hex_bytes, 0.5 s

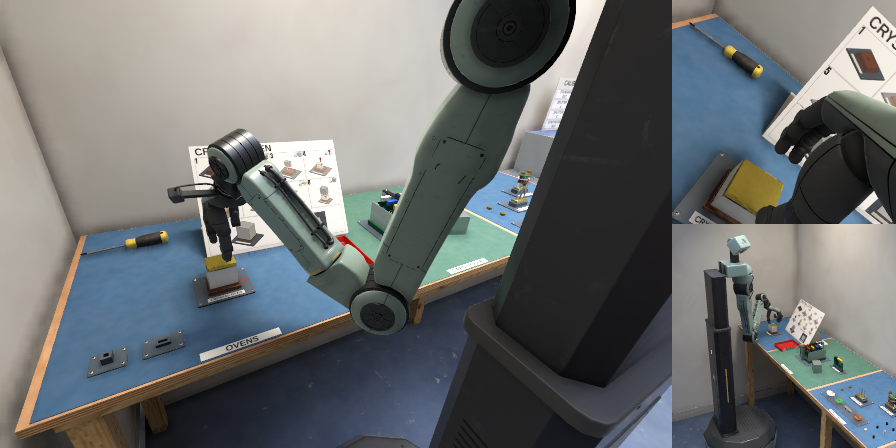R -233 371 590, -1 100 1, -50 -1 86, 62, tips 19 14 148, 31 94 150, 8 95 150, -13 51 72. Base. Camera 483, 3 46 89, 100 -6 0

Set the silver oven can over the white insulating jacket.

2739F870A6D881C8AA4067FD7AA80680187C8018018808018017D984C800800800
